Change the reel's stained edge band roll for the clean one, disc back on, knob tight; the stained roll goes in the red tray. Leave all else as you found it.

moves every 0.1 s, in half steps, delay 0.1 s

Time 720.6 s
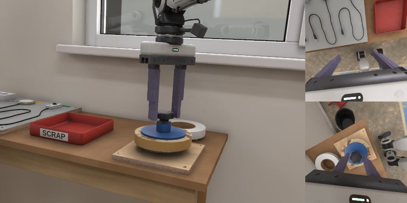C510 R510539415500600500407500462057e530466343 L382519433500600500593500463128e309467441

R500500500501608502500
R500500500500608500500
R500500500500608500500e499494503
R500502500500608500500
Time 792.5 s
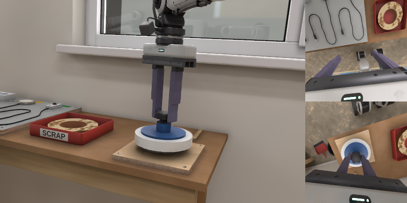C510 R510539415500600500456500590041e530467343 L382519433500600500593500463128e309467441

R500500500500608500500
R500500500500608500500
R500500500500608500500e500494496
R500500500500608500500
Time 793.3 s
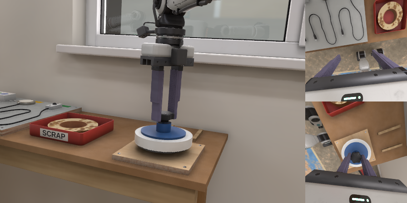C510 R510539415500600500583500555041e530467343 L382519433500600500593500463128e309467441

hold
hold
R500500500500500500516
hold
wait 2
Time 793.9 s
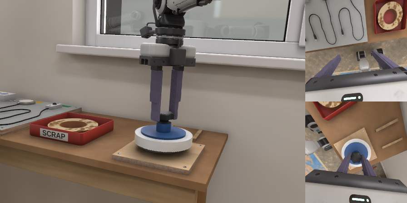C510 R510539415500600500584500555042e530467343 L382519433500600500593500463128e309467441

hold
hold
R500500500500484500500
R500500500500442500500
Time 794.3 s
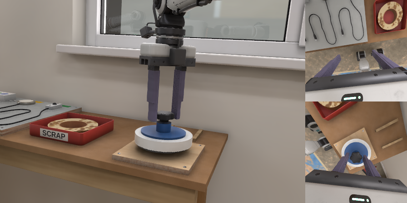C510 R510539415500600500583500556057e530467343 L382519433500600500593500463128e309467441

R500500500500406500500e500496500
R500500500500394500500
R500500500500392500500
R502500499500392500500
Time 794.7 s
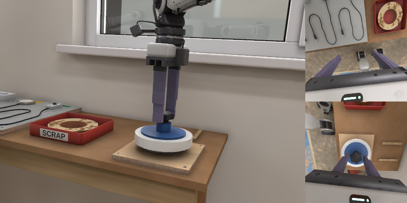C510 R510539415500600500528500596057e530467343 L382519433500600500593500463128e309467441

R500500500502392499500
R499500498502392499500e500494496
R500500500500392500500
R500500500500392500500
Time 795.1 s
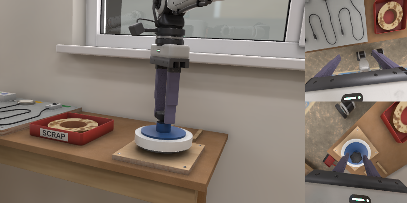C510 R510539415500600500440500580057e530467342 L382519433500600500593500463128e309467441

R500500500500392500500
R500500500500392500500
R500500500500392500500
R500500500500394500500e500498500
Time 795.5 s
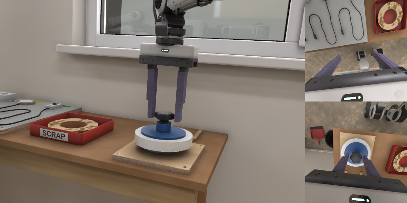C510 R510539415500600500402500521057e530468342 L382519433500600500593500463128e309467441

R500500500500394500500
R500500500500392500500
R500500500500392500500
R500500500500392500500
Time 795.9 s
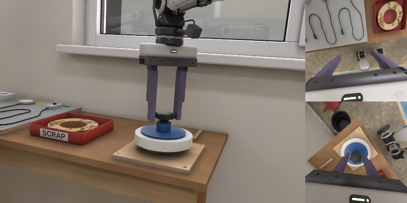C510 R510539415500600500418500443057e530468342 L382519433500600500593500463128e309467441

R500500500500392500500e499496503
R500500500500392500500
R500500500500392500500
R500500500500392500500
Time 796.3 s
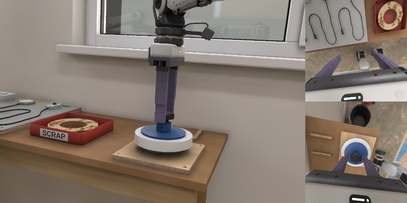C510 R510539415500600500487500401057e530468342 L382519433500600500593500463128e309467441

R500500500500392500500
R500500500500392500500e499496503
R500500500500392500500
R500500500500392500500
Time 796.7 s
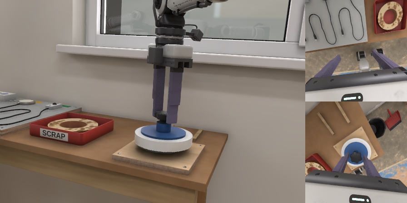C510 R510539415500600500564500423057e530468342 L382519433500600500593500463128e309467441

R500500500500394500500
R500500500500394500500
R500500500500410500500e499496503
R500500500500450500500
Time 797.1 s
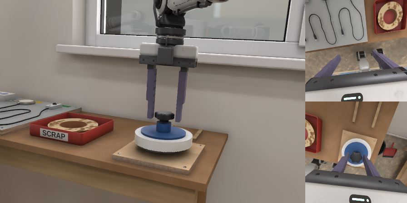C510 R510539415499600500600501499057e530468342 L382519433500600500593500463128e309467441

hold
hold
R500500500499500498460
R500500500499500498460
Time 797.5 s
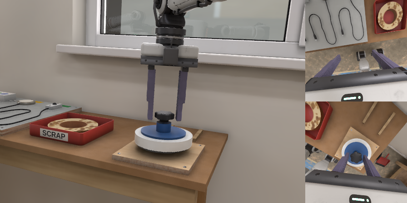C510 R510539415500600500600500505057e530468343 L382519433500600500593500463128e309467441

R500500500500502500460
hold
R500500500500500500460
R500500500500500500490
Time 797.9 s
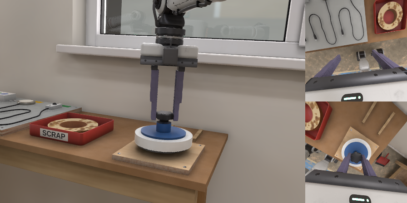C510 R510539415500600500600500505041e530468343 L382519433500600500593500463128e309467441

R500500500500502500490
R500500500500536500490
R500500500500580500500
R500500500500602500500
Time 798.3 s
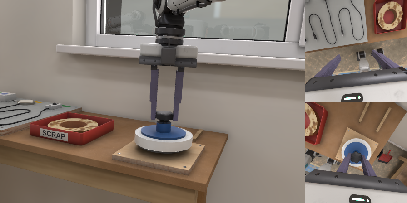C510 R510539415500600500597500476041e530468343 L382519433500600500593500463128e309467441

R500500500500608500500
R500500500500608500500e500492496
R500500500500608500500
R500500500500608500500
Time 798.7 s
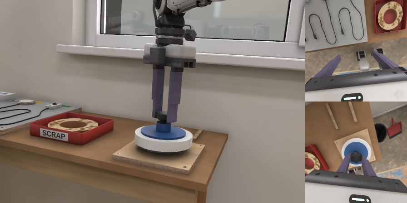C510 R510539415500600500548500412041e530468343 L382519433500600500593500463128e309468441

R500500500500608500500
R500500500500608500500
R500500500500608500500
R502500499500608500500
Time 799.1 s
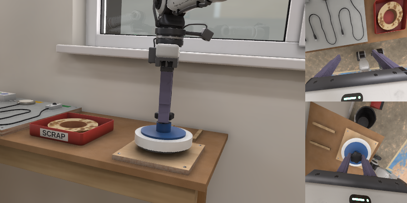C510 R510539415500600500469500405041e530468343 L382519433500600500593500463128e309467441

R502500499500608500500e500496500
R500500500500608500500
R500500500500608500500
R499500498500608500500
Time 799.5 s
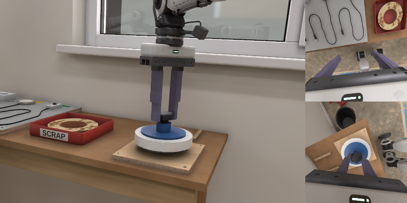C510 R510539415500600500409500458041e530468342 L382519433500600500593500463128e309467441

R499500498500608500500e499494503
R499500498500608500500
R499500498500608500500
R499500498500608500500
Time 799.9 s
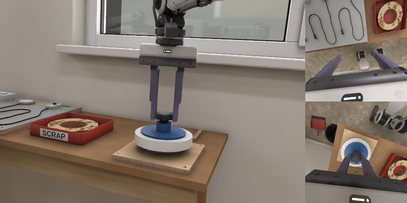C510 R510540415500600500408500538041e530468342 L382519433500600500593500463128e309467441

R499500498500608500500
R499500498500608500500e499494503
R499500498500608500500
R499500498500608500500
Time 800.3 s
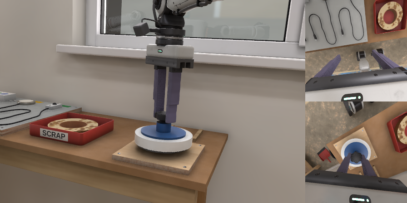C510 R510540415500600500465500594041e530467342 L382519433500600500593500463128e309467441

R499500498500608500500
R499500498500608500500
R500500500501608502500e499494503
R500500500501608502500
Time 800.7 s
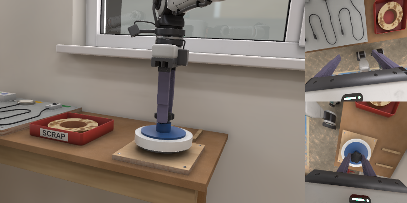C510 R510540415500600500554500584041e530467343 L382519433500600500593500463128e309467441

R500500500500604500500
R500500500500570500500
R500500500500528500500
hold
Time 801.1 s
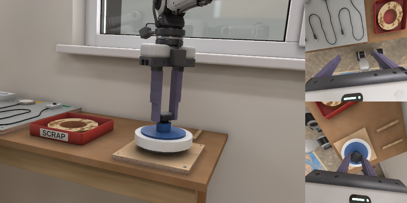C510 R510540415500600500584500555041e530467343 L382519433500600500593500463128e309467441

hold
R500500500500500500516
hold
hold
hold
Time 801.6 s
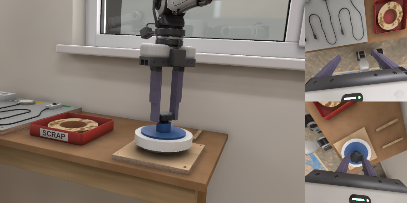C510 R510540415500600500584500555057e530467343 L382519433500600500593500463128e309467441

R500500500500482500500
R500500500500442500500
R500500500500408500500
R500500500500394500500e500498500
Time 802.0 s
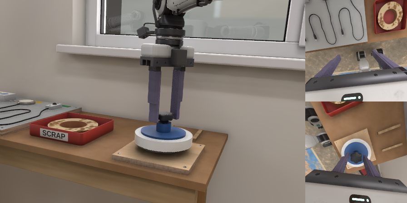C510 R510540415500600500556500583057e530468343 L382519433500600500593500463128e309467441

R500500500500394500500
R500500500500394500500
R500500500500392500500
R500500500500392500500
